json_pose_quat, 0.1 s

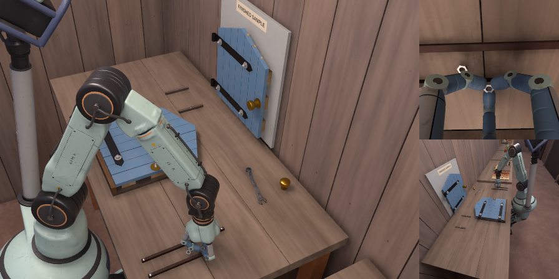R 295 -205 15, 0 0 -100, 85 -52 0, 9, tips 0 -13 132, 10 5 132, -11 7 132. Base. Camera -31 -861 1070, 35 68 -65, 89 -45 2
{"arm": {"position": [0.295, -0.205, 0.015], "rotation": [0.001, 0.873, 0.488, 0.000], "gripper": 0.009, "thumb": [0.000, -0.013, 0.132], "index": [0.010, 0.005, 0.132], "middle": [-0.011, 0.007, 0.132]}, "base": [0.000, 0.000, 0.000]}

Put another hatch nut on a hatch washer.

{"arm": {"position": [0.295, -0.202, 0.038], "gripper": 0.000, "thumb": [0.000, -0.009, 0.130], "index": [0.006, 0.004, 0.130], "middle": [-0.007, 0.004, 0.129]}}
